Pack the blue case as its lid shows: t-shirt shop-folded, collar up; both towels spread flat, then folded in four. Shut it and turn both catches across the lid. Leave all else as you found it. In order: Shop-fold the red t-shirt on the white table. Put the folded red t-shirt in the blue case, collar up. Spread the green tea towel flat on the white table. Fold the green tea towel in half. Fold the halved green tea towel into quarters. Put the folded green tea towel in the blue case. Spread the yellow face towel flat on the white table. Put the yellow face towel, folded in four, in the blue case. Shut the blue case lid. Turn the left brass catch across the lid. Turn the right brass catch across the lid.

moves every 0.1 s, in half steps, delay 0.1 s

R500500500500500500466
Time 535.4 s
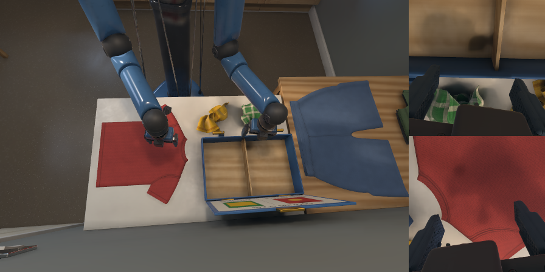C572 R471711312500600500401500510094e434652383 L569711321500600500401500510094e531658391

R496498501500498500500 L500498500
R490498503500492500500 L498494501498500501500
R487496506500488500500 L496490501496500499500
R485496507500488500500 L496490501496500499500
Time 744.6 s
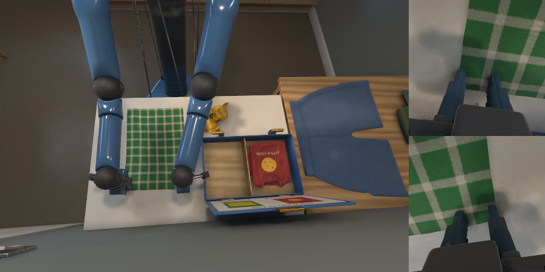C572 R431736271499600500502500400030e425671350 L493736272500600499498501600030e510660348

R500506500502500499492 L500506500502500499492
R500508500
hold
L500508500
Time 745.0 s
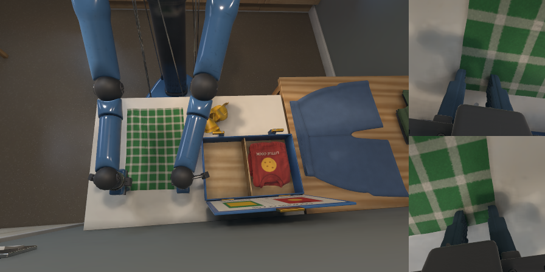C572 R431736271500600500502500400025e425670350 L493736272500600500498500600030e510659347

R501508502500500500492 L500508500500500500492
L501508502500500500492
R501508502502500499494
L501508502502500499494
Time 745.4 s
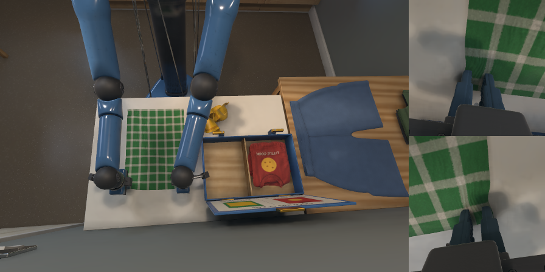C572 R431736271500600500502500400010e425671350 L493736272500600500498500600015e510659348

R500508500501500502497
L500508500500500500497
R500508500500500500497
L501508502501500502497
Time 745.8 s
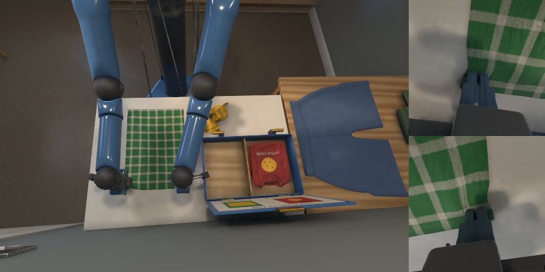C572 R431736271499600500502500400000e425671350 L493736272500600500498500600003e510659347

R501510502
L501508502502500499500
hold
hold
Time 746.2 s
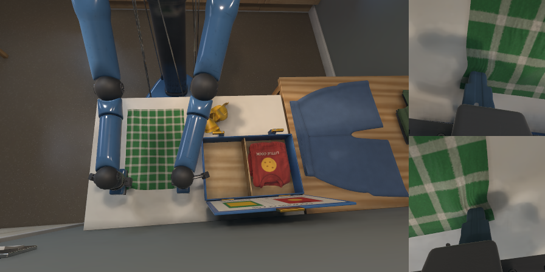C572 R431736271500600499502499400000e425671350 L493736272500600500498500600000e510659347

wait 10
R501502502502500499500 L501502502
R501496502 L499494504
R501488502502500499500 L499488504
R501484502 L499484503
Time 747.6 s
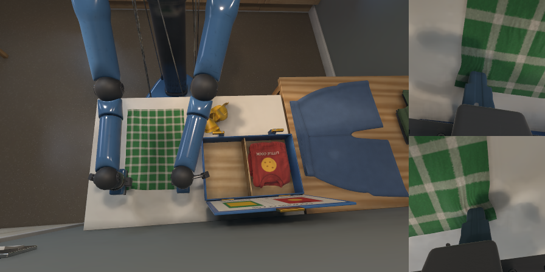C572 R431735271500600501502501400000e425671350 L493735272500600500498500600000e510660348

R501488502
L501496502
hold
hold
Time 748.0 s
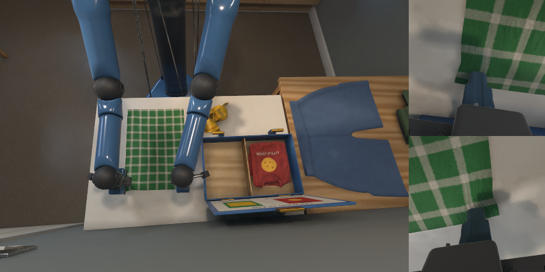C572 R431733271500600501502501400000e425671350 L493733273500600500498500600000e511661349

hold
hold
R499498504500500500540 L499498504500500500540
R499498509500500500540 L500500508500500500540
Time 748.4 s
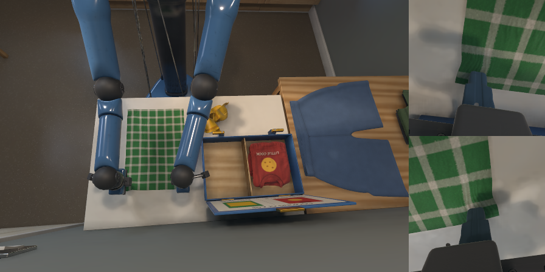C572 R431733271500600501502501400000e425671350 L493733272500600500498500600000e511661349

R499500511500500500540 L500500513500500500540
R502502512500500500540 L499500511500500500540
R500502508500500500540 L500502508500500500540
R499502504500500500529 L499502504500500500527
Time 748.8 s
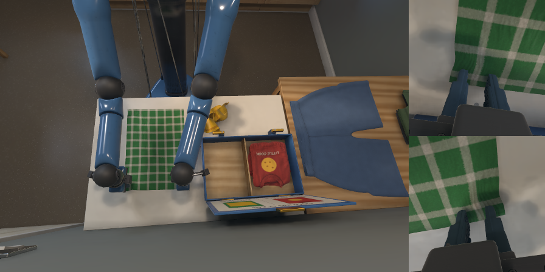C572 R431733273500600501502501400030e425673352 L493734275500600500498500600032e511664351

R501506502 L501506502
R501512502 L501512502
R500512500 L501512502
R500510500 L500508500
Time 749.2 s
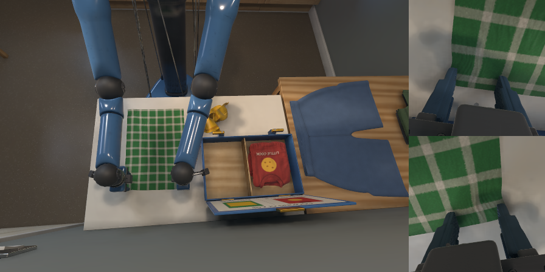C572 R431735274500600501502501400052e425673353 L493736275500600500498500600052e511665352

L500504500
hold
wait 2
R501506502 L500506500
R501508502 L500508500
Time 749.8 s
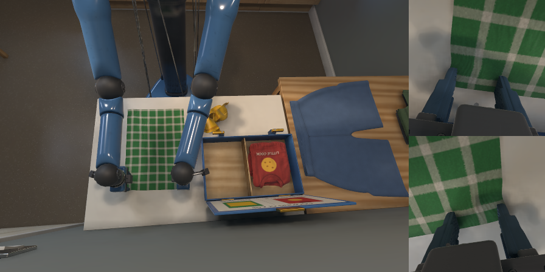C572 R431736273500600500502500400052e425673353 L493736275500600500498500600052e511665352

hold
R501510502
L500510500
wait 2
R500510500502500499492 L500508500500500500492
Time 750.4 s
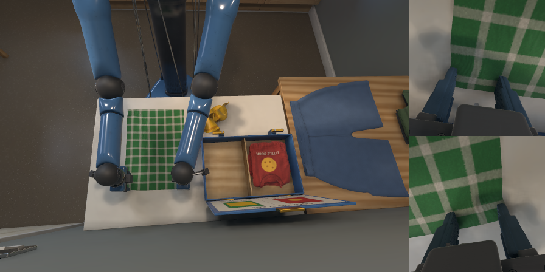C572 R431736274500600500502500400052e425673353 L493736275500600500497500600052e511664351

L500510500
hold
L500510500502500499492
R501512502502500499492
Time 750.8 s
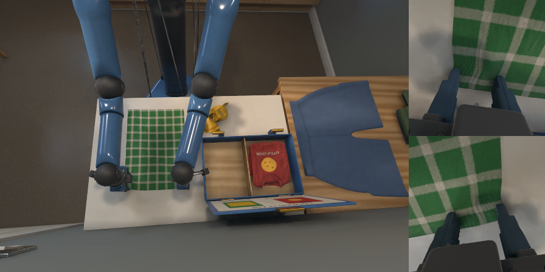C572 R431736274500600500502500400045e424673353 L493736275500600500497500600044e511664352

L500510500500500500492
R499510503503500501492
L501512502502500499492
R500512500502500499492
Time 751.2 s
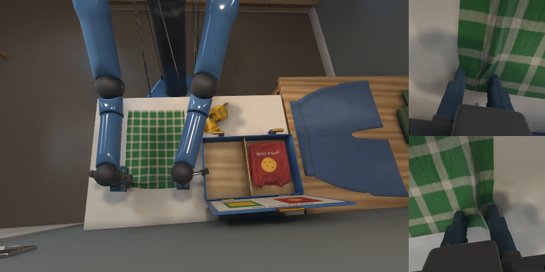C572 R431736274500600500502500400029e424673353 L493736275500600500497500600032e511664351

L500512500500500500492
R499510503502500499492
L501512502502500499493
R500512500501500502494
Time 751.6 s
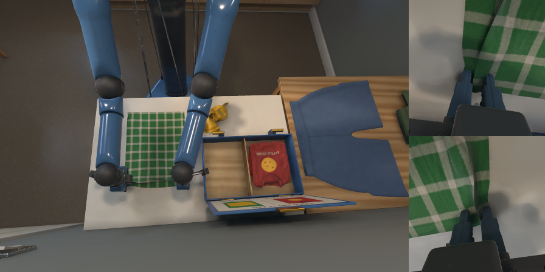C572 R431736274501600500502500400014e424673353 L492736275500600500497500600017e511664351

L502512499500500500495
R499512503502498499497
L502512499502500499497
R498512501503500501497
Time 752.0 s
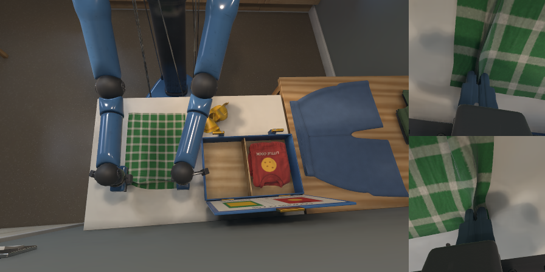C572 R431736274500600500502500400003e424673353 L492736275500600500498500600004e511664351

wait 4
L503512501
hold
hold
hold
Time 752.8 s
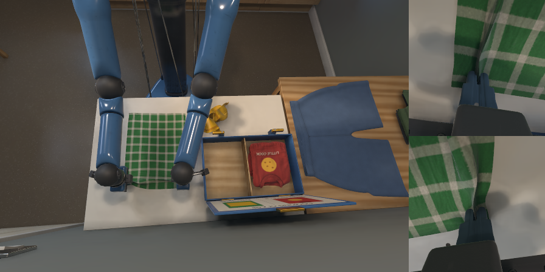C572 R431736274500600500503500400003e425673352 L492736275500600500498500600003e511664351

L503510501
hold
R498510501
L500512500
hold
R498512501 L503510501
hold
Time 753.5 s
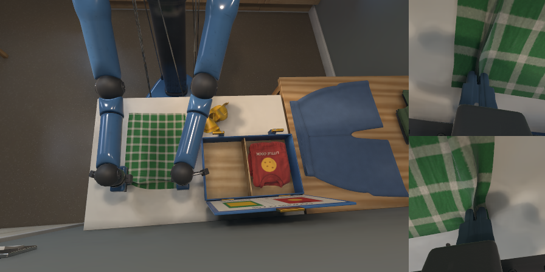C572 R431736274500600500503500400003e425673352 L492736275500600500498500600003e511664351

hold
hold
R499502503500500500500 L501500502499500498500
R499492503498500501500 L501490504497500499500
R497478505496502499500 L501474504496500499500
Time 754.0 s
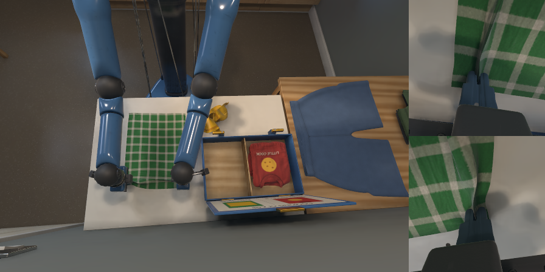C572 R431736274500600500503500400003e424674353 L493736275500600500498500600003e511665352

R498464507494502500500 L502462506496500499500
R499456509492500500500 L501456510494500500500
R499454511491500499500 L500454513491500499500
R498456513489500499500 L500456513489500499500
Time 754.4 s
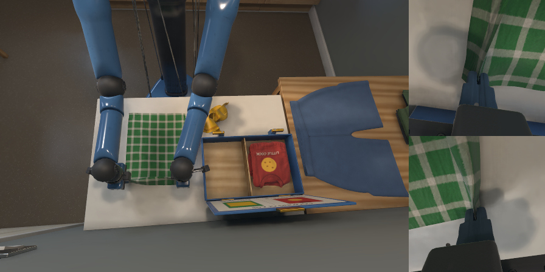C572 R431729275500600496502496400003e424677357 L493729276500600496498504600003e512670356

R498458515489500499500 L498458513489500499500
R498460515489500499500 L498460515489500499500
R498464515489500499500 L498464515491500499500
R498472513494500500500 L500472515494500500500
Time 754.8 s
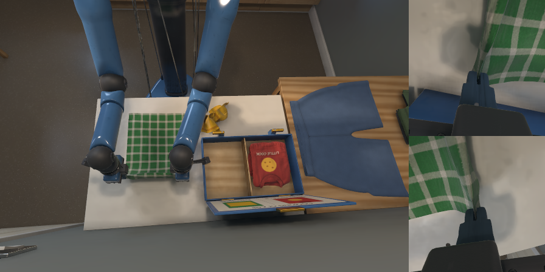C572 R430719278501599487502487401003e424681363 L493719279501599487498513599003e512676363

R499480509496500499500 L499480511494500500500
R500490506 L499490504
R501498502498500501500
L500500500
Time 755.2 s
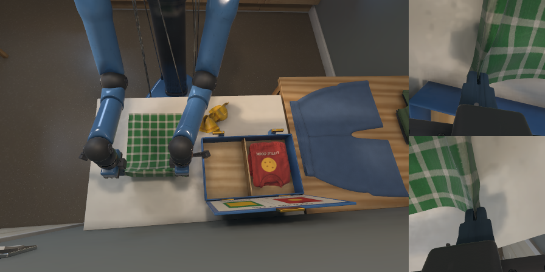C572 R430715280501599484502483401003e423683365 L492714282501599483498517599003e512678366

hold
hold
hold
hold
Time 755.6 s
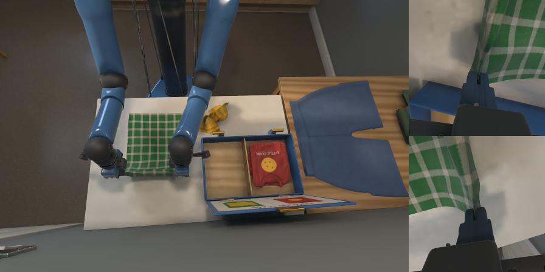C572 R430715280501599483502483401003e423683365 L492714282501599483498517599003e512678366

hold
R500494506498500501500 L500496506498500501500
R500490515496500499500 L500492513496500499500
R500488521496500499500 L498488520496500499500
R497486524496500499500 L499486523496500499500
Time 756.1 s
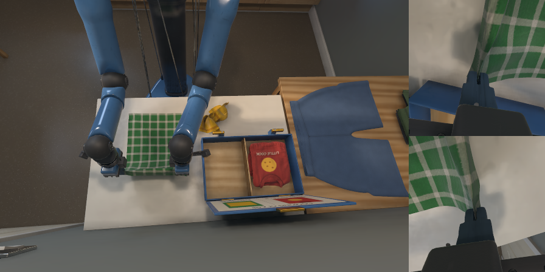C572 R430714281501598482502482402003e423684367 L492714283501598482498518598003e512679367

R498484526494500500500 L500486525494500500500
R499486530494500500500 L498488528494500500500
R499486532494500500500 L497488530494500500500
R498486534494500500500 L497488532492500500500
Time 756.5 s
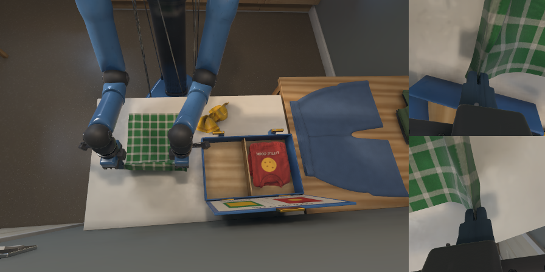C572 R430711287501597477502477403003e423687373 L492711289502597477498523597003e513683373

R499488536492500500500 L498488534491500499500
R497488539491500499500 L497490539491500499500
R498490540491500499500 L498492540491500499500
R497494543489500499500 L498494540490500501500
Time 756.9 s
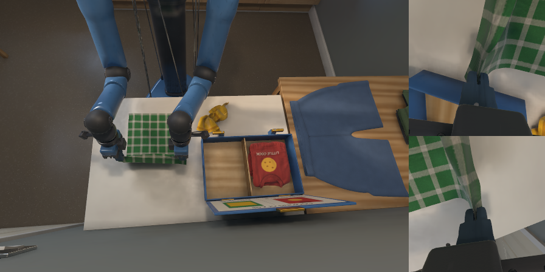C572 R429708295502596471502471404003e422691381 L491708296502596471498529596003e514687381

R497498545489500499500 L497498543489500499500
R498500547487500500500 L497502545487500500500
R498504547487500500500 L497506545487500500500
R497510549487500500500 L496510547487500498500
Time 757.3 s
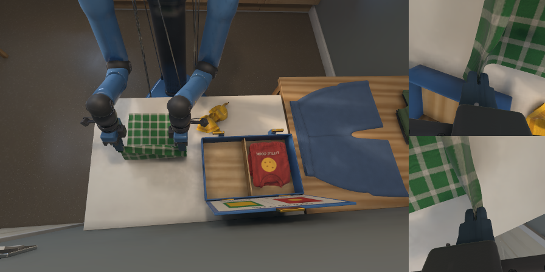C572 R429707305502593463502463407003e421695394 L491708305502593463498537593003e516692392

R497516549485500500500 L496514547485500498500
R496518547485500498500 L498518547485500500500
R496520547485500498500 L497522545485500500500
R498522547485500498500 L497522545485500498500
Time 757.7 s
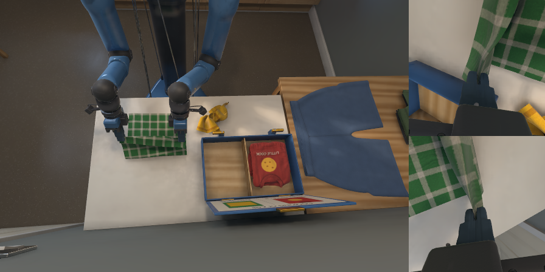C572 R428710316503589454502454411003e420697412 L490711316503588453498547588003e520696406

R497522543485500500500 L497522543487500498500
R496522541487500500500 L495522539487500500500
R497522539487500500500 L497524537487500500500
R499524536487500498500 L498524534487500500500
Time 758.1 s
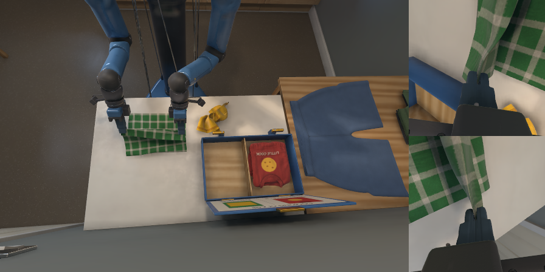C572 R427715325503583445501445417003e417695432 L489716325503583444498556583003e527697420

R498526534489500499500 L497526532489500499500
R497526532489500499500 L497526530489500499500
R498526528489500499500 L498526526489500499500
R499526523489500499500 L499526523492500500500
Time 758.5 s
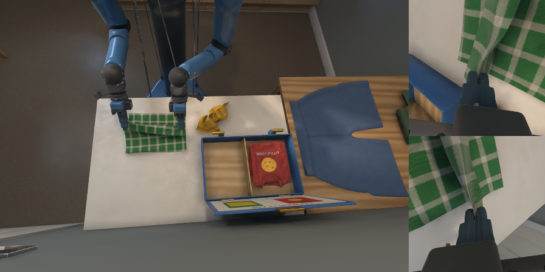C572 R427720333504578438501438422003e415690447 L489721332504578437499563578003e535696429

R498524521492500500500 L498524521492500500500
R498524521492500500500 L498522520492500500500
R500522519494500500500 L499520517494502500500
R498520515494500500500 L498520515494502500500
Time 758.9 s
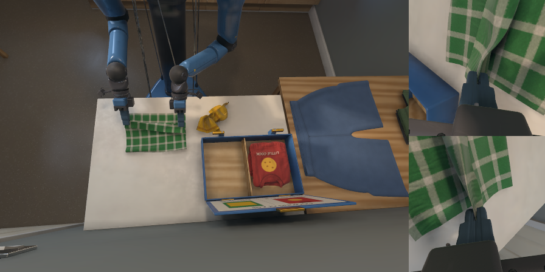C572 R427726338504574432501432426003e413686457 L488726337504574432499568574003e541695434

R500518513494500500500 L500516513494500500500
R499514511496500499500 L499514511
R500506506
hold
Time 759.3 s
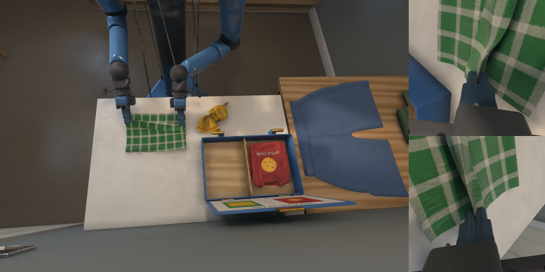C572 R427730341504571430501429429003e412683461 L488730340504571430499570571003e545694436

R500500500
hold
hold
L500500500497500499500
R500500500500500500521 L500500500497500499521
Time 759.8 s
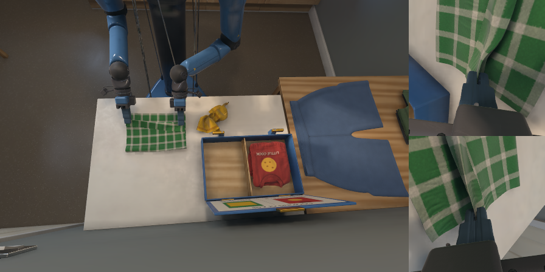C572 R426730341504571430501429429003e412683461 L488731340504571430499570571003e545694435

L501500502500500500500
hold
hold
hold
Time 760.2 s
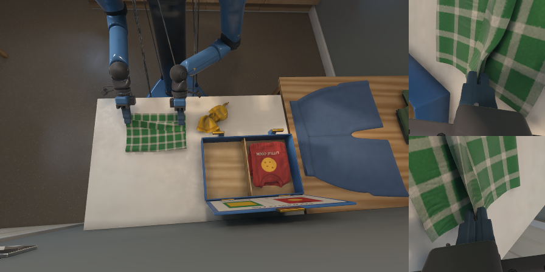C572 R426730341504571430501430429009e412683461 L488731341504571429499571571004e545694436

hold
hold
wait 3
R499500503
R500500506502500499500 L499500504503500501500
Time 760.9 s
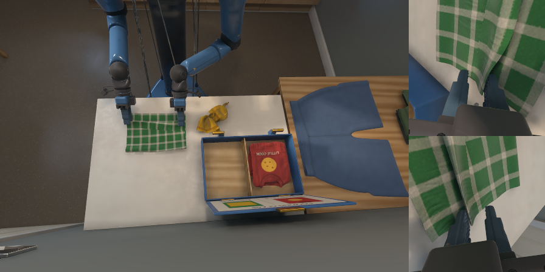C572 R426730341504571430501429429024e412683461 L488731341504571429499571571024e545694436

R499498509504500501500 L499498511506500500500
R500494513509500501500 L500494515508500500500
R500492515511500501500 L500492515511500501500
R500490513511500501500 L498490515511500501500
